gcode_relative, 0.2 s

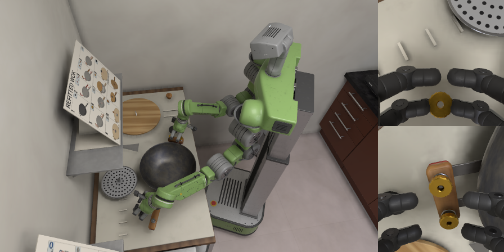R 432 94 118, 19 -1 -98, 7 100 0, 41, tips 19 -29 131, 18 28 131, -18 28 131, -18 -28 131. L 470 540 106, 55 -3 -83, -7 -100 -1, 5, tips 18 13 127, 18 -8 126, -18 -17 129, -18 17 129. Base. Camera 133 952 1327, 16 -61 -78, -96 -29 2

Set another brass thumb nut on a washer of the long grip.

T1 G91 G1 X0.0 Y0.0 Z0.0 A0.0 B0.0 C0.0 S40.3
T2 G91 G1 X-34.7 Y-25.1 Z14.2 A0.1 B-0.1 C-7.0 S5.0
